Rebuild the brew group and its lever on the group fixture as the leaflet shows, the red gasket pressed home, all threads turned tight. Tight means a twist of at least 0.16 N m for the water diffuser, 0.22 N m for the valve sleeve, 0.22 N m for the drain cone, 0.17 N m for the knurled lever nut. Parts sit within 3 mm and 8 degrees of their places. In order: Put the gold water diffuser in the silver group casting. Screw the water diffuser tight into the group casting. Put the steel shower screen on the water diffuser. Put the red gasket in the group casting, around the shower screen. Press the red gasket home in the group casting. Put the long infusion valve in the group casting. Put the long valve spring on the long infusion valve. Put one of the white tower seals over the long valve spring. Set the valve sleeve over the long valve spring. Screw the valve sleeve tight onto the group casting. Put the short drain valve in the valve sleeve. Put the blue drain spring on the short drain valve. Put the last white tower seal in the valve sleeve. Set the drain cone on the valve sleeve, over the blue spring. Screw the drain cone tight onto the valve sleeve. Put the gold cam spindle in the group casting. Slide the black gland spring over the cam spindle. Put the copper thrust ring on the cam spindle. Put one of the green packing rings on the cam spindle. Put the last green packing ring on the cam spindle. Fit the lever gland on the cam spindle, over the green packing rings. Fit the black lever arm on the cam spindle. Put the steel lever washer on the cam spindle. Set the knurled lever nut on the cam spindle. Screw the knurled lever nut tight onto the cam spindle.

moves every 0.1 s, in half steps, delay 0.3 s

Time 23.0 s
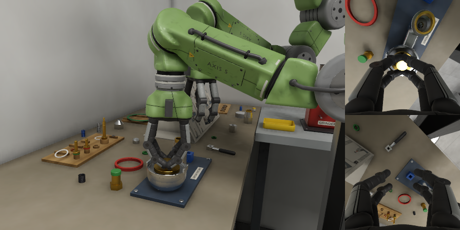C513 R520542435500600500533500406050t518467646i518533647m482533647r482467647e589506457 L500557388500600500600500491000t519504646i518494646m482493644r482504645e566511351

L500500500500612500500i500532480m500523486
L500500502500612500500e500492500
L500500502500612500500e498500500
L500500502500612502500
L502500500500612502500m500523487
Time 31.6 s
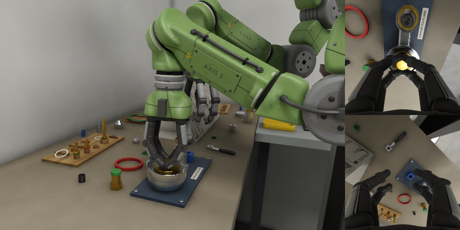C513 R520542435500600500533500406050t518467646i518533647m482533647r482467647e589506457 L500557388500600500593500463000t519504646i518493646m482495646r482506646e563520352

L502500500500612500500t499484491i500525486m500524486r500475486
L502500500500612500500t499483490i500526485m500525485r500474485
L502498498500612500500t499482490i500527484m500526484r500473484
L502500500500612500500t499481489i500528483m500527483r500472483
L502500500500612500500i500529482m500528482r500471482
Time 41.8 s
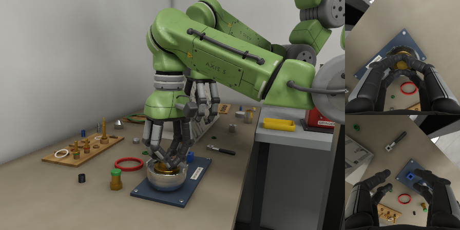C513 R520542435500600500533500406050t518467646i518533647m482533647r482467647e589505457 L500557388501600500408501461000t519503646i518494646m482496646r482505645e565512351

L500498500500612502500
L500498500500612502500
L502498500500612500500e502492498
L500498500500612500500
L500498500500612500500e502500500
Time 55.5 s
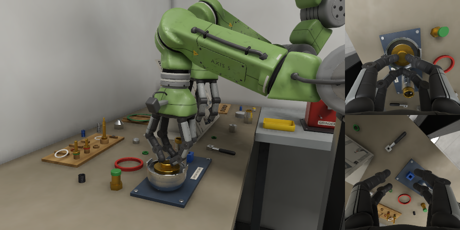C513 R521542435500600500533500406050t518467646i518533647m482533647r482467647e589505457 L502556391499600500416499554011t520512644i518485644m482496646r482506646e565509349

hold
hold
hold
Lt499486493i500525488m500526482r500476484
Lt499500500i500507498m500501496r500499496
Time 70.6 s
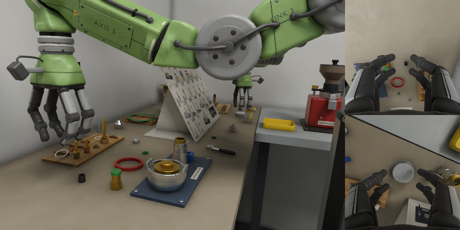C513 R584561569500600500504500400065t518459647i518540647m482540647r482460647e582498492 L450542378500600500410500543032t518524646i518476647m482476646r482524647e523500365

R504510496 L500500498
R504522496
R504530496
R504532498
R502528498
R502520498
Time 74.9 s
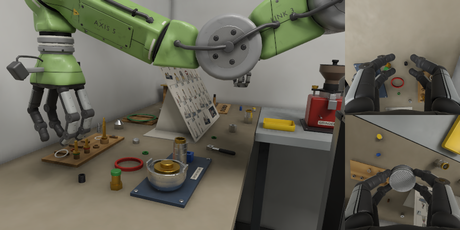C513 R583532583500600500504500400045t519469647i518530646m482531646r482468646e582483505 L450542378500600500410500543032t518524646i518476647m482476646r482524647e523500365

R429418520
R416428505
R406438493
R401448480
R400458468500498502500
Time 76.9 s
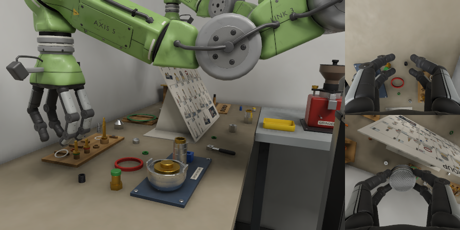C513 R497500549500600500508500400045t519469647i518530646m482531646r482468646e546463496 L450542378500600500410500543032t518524646i518476647m482476646r482524647e523500365

R441520406498498500500
R445524405
R450526401
R456528399500498500500
R462528400
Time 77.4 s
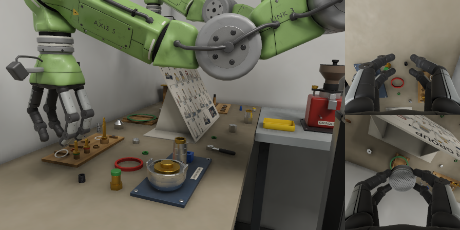C513 R480505526500600500509500400045t519469647i518530646m482531646r482468646e539469485 L450542377500600500410500543032t518524646i518476647m482476646r482524647e523500365

R468532398
R474532396
R482536393498498502500
R492536393
R504538394
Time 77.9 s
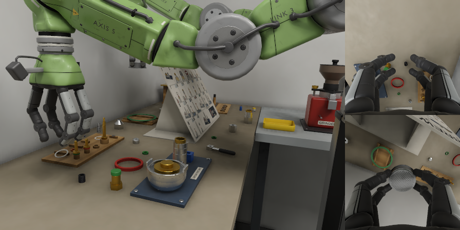C513 R469513500500600501510501401045t519469647i518530646m482531646r482468646e536477474 L449542377500600500410500543032t518524646i518476647m482476646r482524647e523500365

R516540397
R530542400
R544540404
R559538413
R571538422
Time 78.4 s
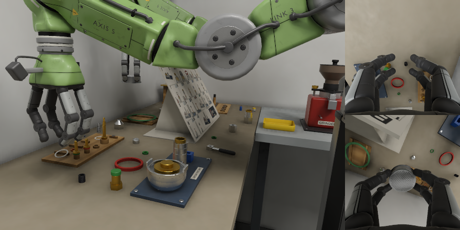C513 R468522475499600501511501401045t519469647i518530646m482531646r482468646e539488462 L449542377500600500410500543032t518524646i518476647m482476646r482524647e523500365

R582536433
R593534443
R601530456
R604528466
R608526476
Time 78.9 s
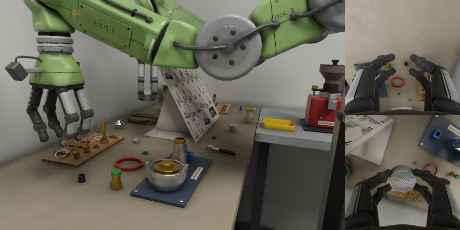C513 R485533452499600501511501401045t519469647i518530646m482531646r482468646e555498454 L449542377500600500410500543032t518524646i518476647m482476646r482524647e523500365

R605524484
R589520493
R566516500
R536512502
hold
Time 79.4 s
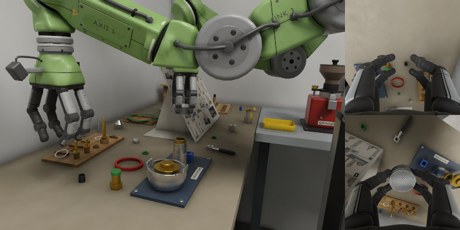C513 R512540444499600500511500401045t519469647i518530646m482531646r482468646e581505454 L450542377500600500410500543032t518524646i518476647m482476646r482524647e523500365

hold
R502500498500498498500
hold
R502498500
hold
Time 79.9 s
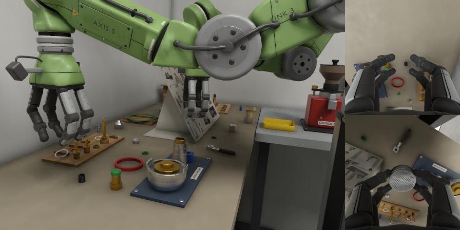C513 R518542445499600500511500401045t519469647i518530646m482531646r482468646e589507456 L449542377500600500410500543032t518524646i518476647m482476646r482524647e523500365

R502498500 B499500501
B497498511
B493496528
B488493546
B485491558
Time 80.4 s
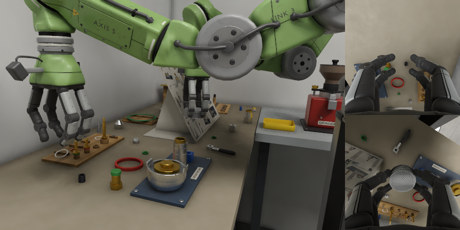C513 R518542444500600500512500401045t519469647i518530646m482531646r482468646e589507456 L450542377500600500410500543032t518524646i518476647m482476646r482524647e523500365

B484489561
B485490557
B488493545
B493496527
hold
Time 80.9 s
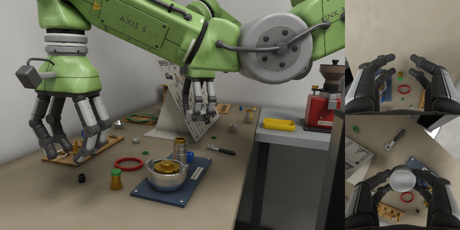C513 R519541434500600500529500404045t519469647i518530646m482531646r482468646e587507458 L464542356500600500404500526032t518524646i518476647m482476646r482524647e536500358

hold
hold
hold
hold
hold
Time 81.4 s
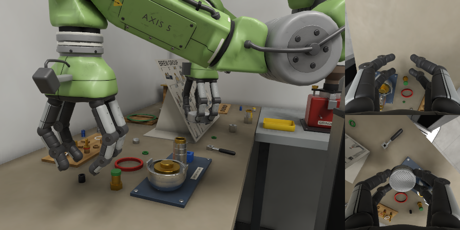C513 R519542431500600500536500407045t519469647i518530646m482531646r482468646e586507459 L470542349500600500402500520032t518524646i518476647m482476646r482524647e544500355

hold
hold
hold
R496492486500504500500
R491484470500510500500
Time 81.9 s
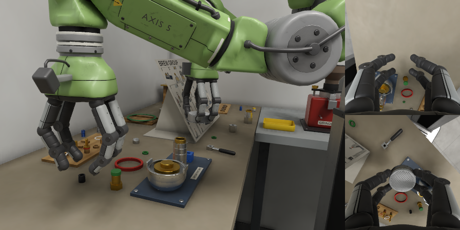C513 R520541431500600500536500407045t519469647i518530646m482531646r482468646e586507459 L470542349500600500402500520032t518524646i518476647m482476646r482524647e544500355

R481480446499520502500
R475482427499530502500
R469486417499536502500
R466490420499540502500
R465496424497540503500
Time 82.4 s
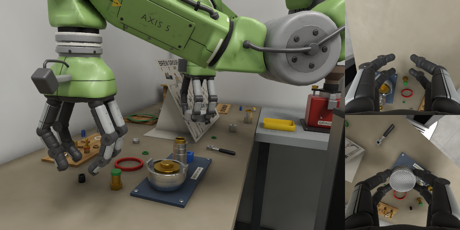C513 R517539423500600500526500403045t519469647i518530646m482531646r482468646e581505457 L470542349500600500402500520032t518524646i518476647m482476646r482524647e544500355

R466502429497540503500e448502459
R465514432499540504500e454500458
R462526434499540504500e457502457
R465540432499538504500
R468548434497534503500
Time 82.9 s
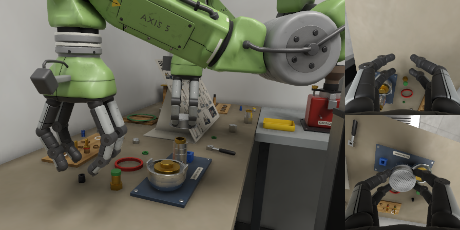C513 R507538403498600501492501400045t519469647i518530646m482531646r482468646e567504447 L470542349500600500402500520032t518524646i518476647m482476646r482524647e544500355

R479546452497522501500e477518472
R491540476497512501500e493512489
R500524494e501512498 Le498498499
hold
hold
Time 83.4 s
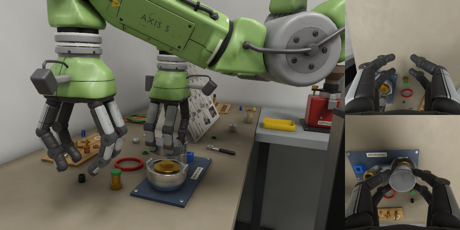C513 R500549387498600502465501406045t519469647i518530646m482531646r482468646e557506437 L470542348500600500402500520032t518524646i518476647m482476646r482524647e544500355

hold
hold
hold
hold
R501498503
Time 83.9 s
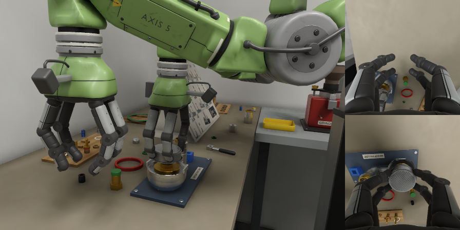C513 R500551387497600501464500407045t519469647i518530646m482531646r482468646e557508436 L470542349500600500402500520032t518524646i518476647m482476646r482524647e544500355

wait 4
R501500503
R503500505
hold
hold
hold
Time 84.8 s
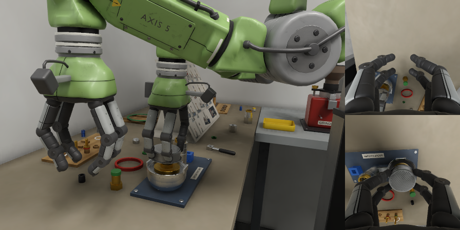C513 R499551387497600501464500407045t519469647i518530646m482531646r482468646e557508437 L470542349500600500402500520032t518524646i518476647m482476646r482524647e544500355

R502504501
R502510501
R502512501
R503512503
R503510503
R503512503
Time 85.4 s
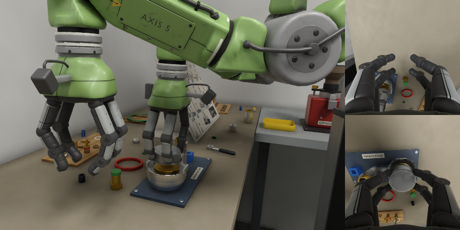C513 R499552387497600501464500407045t519469647i518530646m482531646r482468646e557509437 L470542349500600500402500520032t518524646i518476647m482476646r482524647e544500355

R502514501
R502514501
R502512501
R501512503
R501508503t500499500i500501501m500500501r500501500
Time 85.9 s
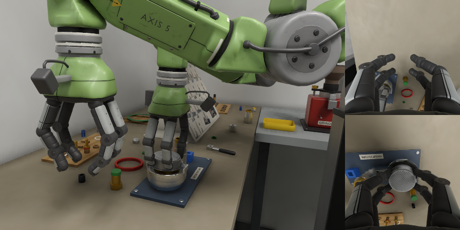C513 R500555388497600501464500407045t519469647i518530646m482531646r482468646e558510437 L470542349500600500402500520032t518524646i518476647m482476646r482524647e544500355

R501506503i500503501r500502500
Rt499498501i500503502r500503501
Ri500504502m500499500r500504501
Rt499488500i500512501m500508500r500493500
Rt500480499i500521499m500515499r500485499
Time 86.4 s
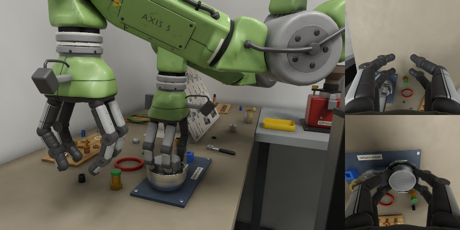C513 R500557387497600501464500407045t519469646i518530646m482532647r482468647e558511437 L470542349500600500402500520032t518524646i518476647m482476646r482524647e544500355

Rt501475496i500523498m500514499r500479497
Rt501493499i500525499m500513499r500478497
Rt500507500i500529499m500501500r500496499
Rt500512502i500527498m500495501r500508501
Rt500508501i500499501r500512502
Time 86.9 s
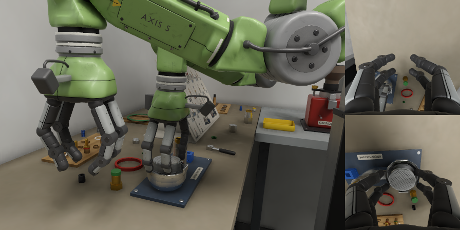C513 R499557388497600501464500407063t518453646i518533645m482541647r482460647e558511437 L470542349500600500402500520032t518524646i518476647m482476646r482524647e544500355

Rt500504501i500485502m500495500
Rt500505500i500482502
Rt499508500i500488501r500502500
Rt499510499i500494500
Rt499509499
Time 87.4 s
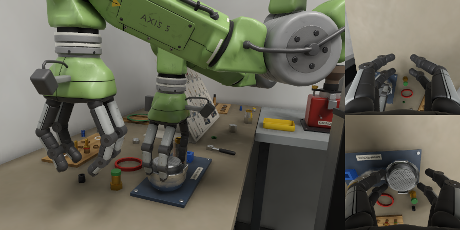C513 R500558387497600501464500407081t519457646i518553646m482542647r482457646e558511437 L470542348500600500402500520032t518524646i518476647m482476646r482524647e544500355

Ri500497500
R502498501t501501500
R502488501t502497501i500497500
R502474501t502493501i500496500
R502454501t501494501i500499500
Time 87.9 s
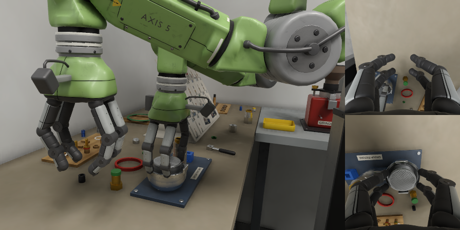C513 R500558388497600501464500407062t518463646i518542646m482541647r482459646e558511437 L470542349500600500402500520032t518524646i518476647m482476646r482524647e544500355

R502442501t499498500i500501500
R502446501i500502500
R501462503
R501480503t500501500
Ri500501500
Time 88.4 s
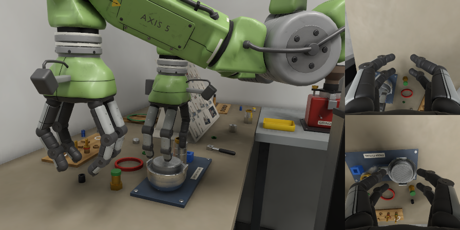C513 R500548387497600501464499407065t519458647i518539646m482541647r482459646e557508437 L470542349500600500402500520032t518524646i518476647m482476646r482524647e544500355

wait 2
Rt500498500i500502500m500502500r500498500
Rt500490502i500510502m500510502r500490502
Rt500479502i500522502m500522502r500479502
Rt500473500i500528500m500528500r500473500
Rt500480498i500523498m500523498r500478498
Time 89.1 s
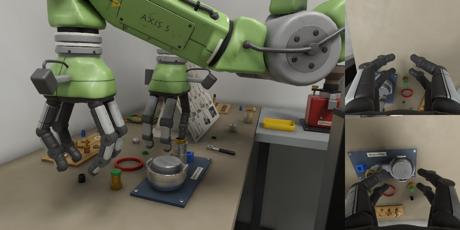C513 R499545388497600501464500407066t519459647i518541646m482541647r482459646e556505436 L470542349500600500402500520032t518524646i518476647m482476646r482524647e544500355

Rt500488498r500487498
hold
Rm500501499
hold
R501498503t500509500i500495500m500494500r500506500
